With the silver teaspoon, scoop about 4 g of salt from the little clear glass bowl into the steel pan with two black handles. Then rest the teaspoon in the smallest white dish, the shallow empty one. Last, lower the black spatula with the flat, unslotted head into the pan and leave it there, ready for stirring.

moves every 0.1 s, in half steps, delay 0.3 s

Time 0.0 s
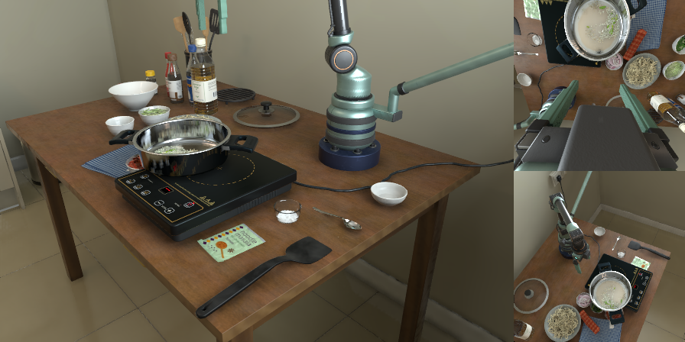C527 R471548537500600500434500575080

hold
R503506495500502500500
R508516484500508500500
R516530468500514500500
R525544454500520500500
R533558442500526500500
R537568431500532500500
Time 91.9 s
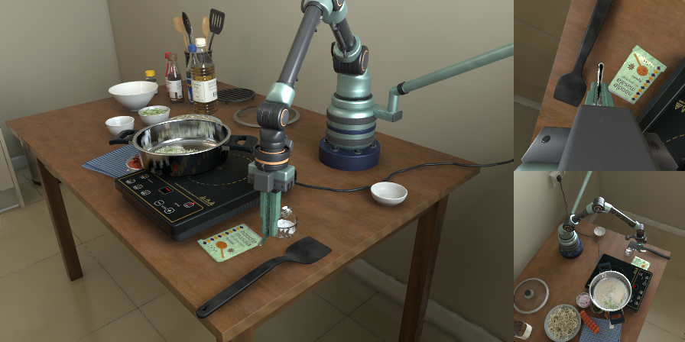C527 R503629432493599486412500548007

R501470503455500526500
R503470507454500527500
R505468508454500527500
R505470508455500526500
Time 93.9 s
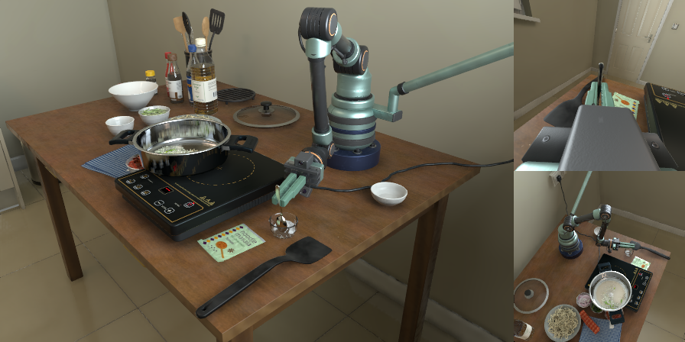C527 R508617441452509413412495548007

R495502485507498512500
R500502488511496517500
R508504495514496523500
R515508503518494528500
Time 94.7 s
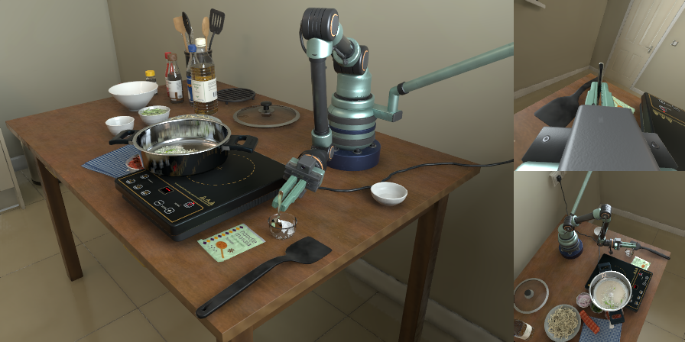C527 R509618438454510412414470542007

R486500510497512457500
R486504503501512458500
R487508491512510467500
R488512485521504478500
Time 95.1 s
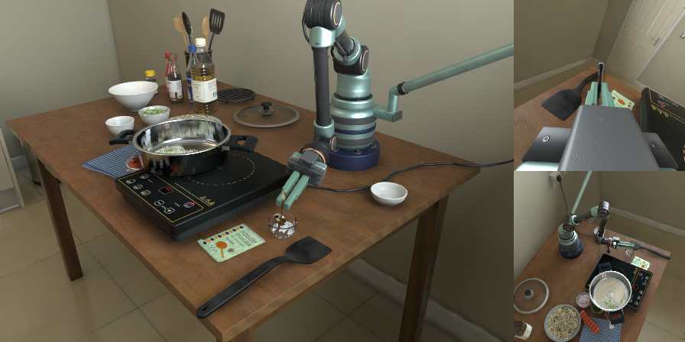C527 R510618441454522414411482543007

R489514483525502483500
R491516485526502481500
R491516485528500482500
R493518486530500484500
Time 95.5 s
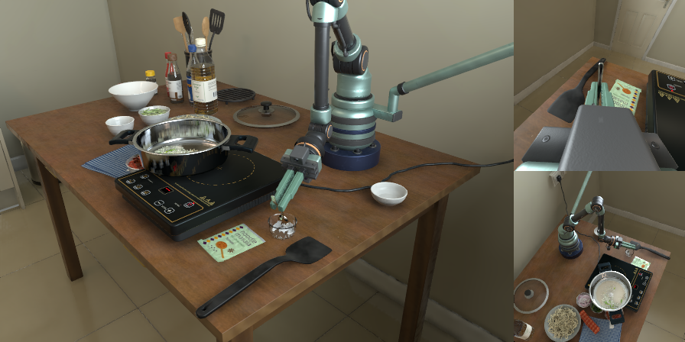C527 R507621439456542420412497547007

R493520488530500484500
R492520490528502482500
R492520490529502481500
R493520493529504481500
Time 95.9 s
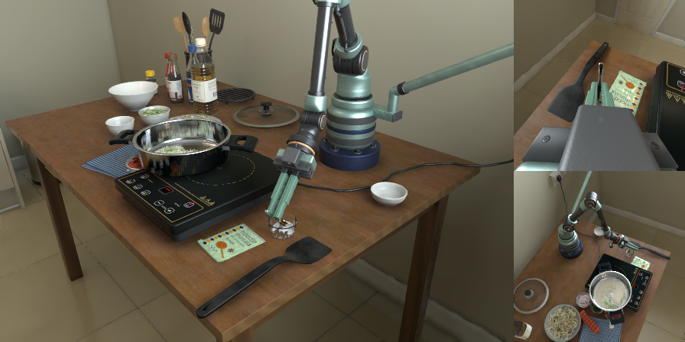C527 R505624436462563432412498547007

R496518495529502481500
R498516496531500482500
R498516496531500482500
R498516499531500482500
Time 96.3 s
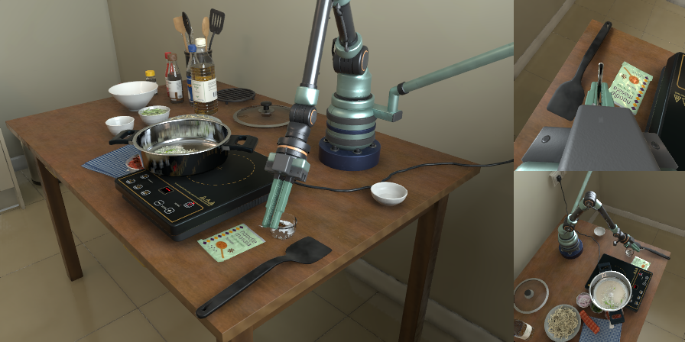C527 R503628434471581449413500549007

R500514500531500482500
R502512501531500482500
R501510503530500484500
R501504503527500484500
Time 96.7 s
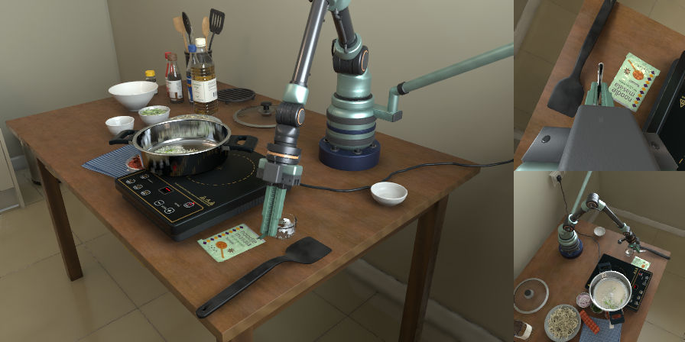C527 R503632433483594469413500549007

R500492500519500489500
R498484496510500495500
R498486496504500498500
hold
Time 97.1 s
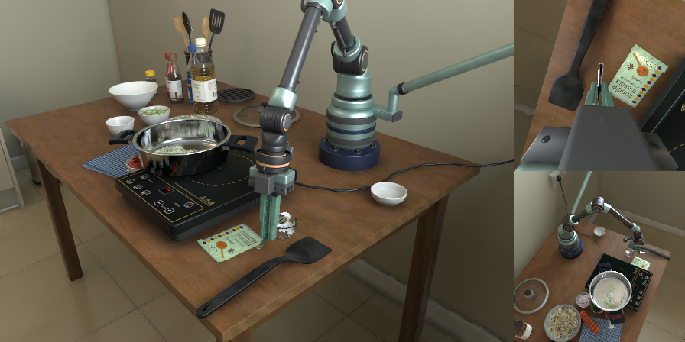C527 R503633433495599490413500549007

hold
hold
hold
hold
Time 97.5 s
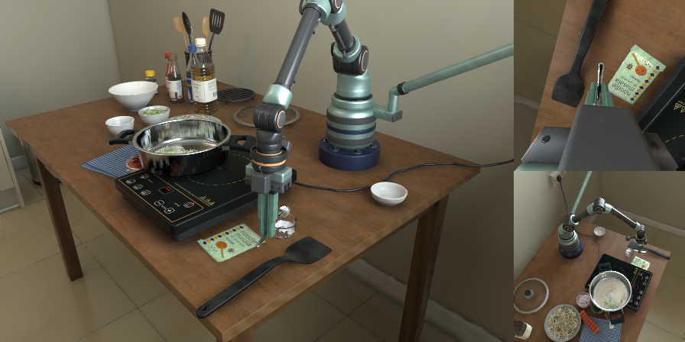C527 R503630432496600493413500549007

hold
R492494509500502500500
R480486520500506500500
R464476534500512500500
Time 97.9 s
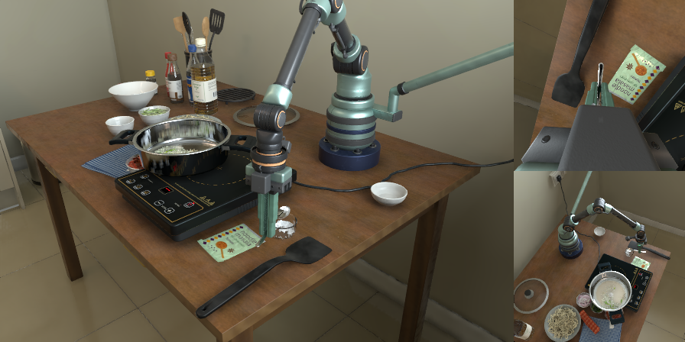C527 R503631433496600493413500549007

R451466547500516500500
R440460556500520500500
R434458562500520500500
R430456567500522500500
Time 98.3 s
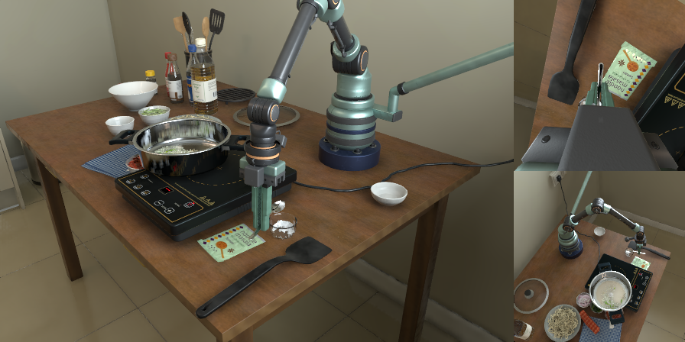C527 R497627438496600493416500554007

R430454567500522500500
R430456567500522500500
R429458566500522500500
R428462568500524500500
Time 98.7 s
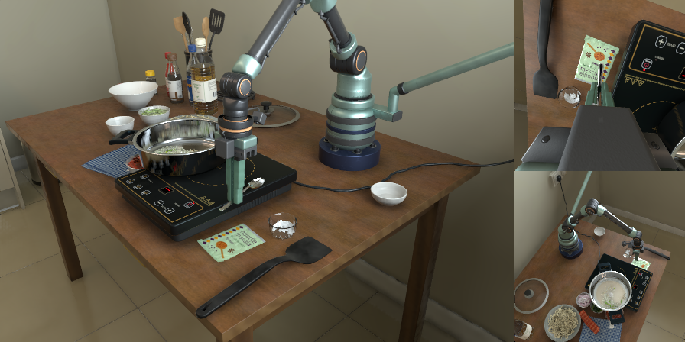C527 R482617451494600494426500567007

R429464569499524502500
R428468570499522502500
R428472570499522502500
R427480572499522502500
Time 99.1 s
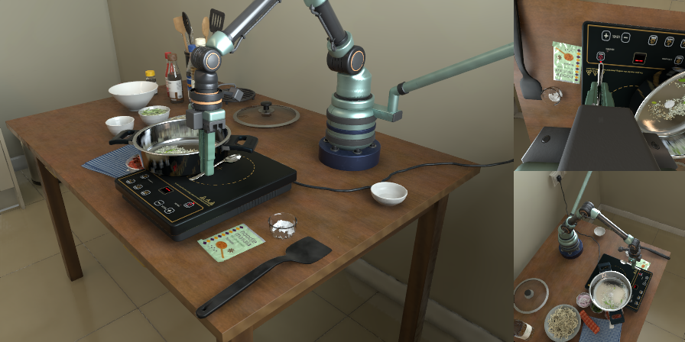C527 R467608466493600495439500579007

R426486574499522502500
R426490574499522502500
R428496575499522502500
R427502576499520502500
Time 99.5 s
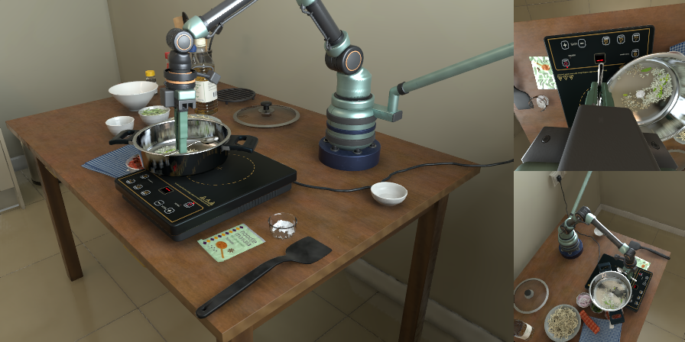C527 R451603481491599495453500588007

R429504573500518504500
R437502564498516511500
R451500549494512520500
R470494528492506535500
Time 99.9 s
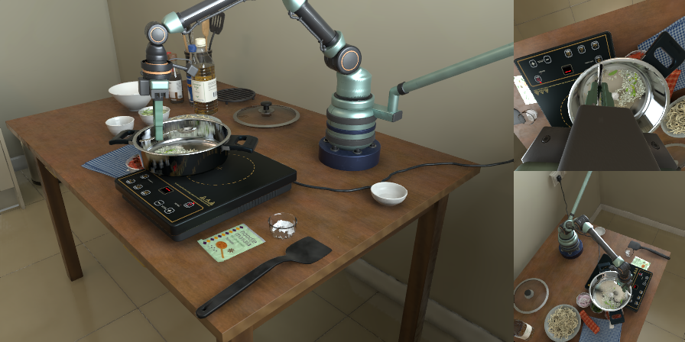C527 R434602497489599496468500595007

R487486508489502546500
R501482503488502552500
R506478502487500553500
R511478502487500553500
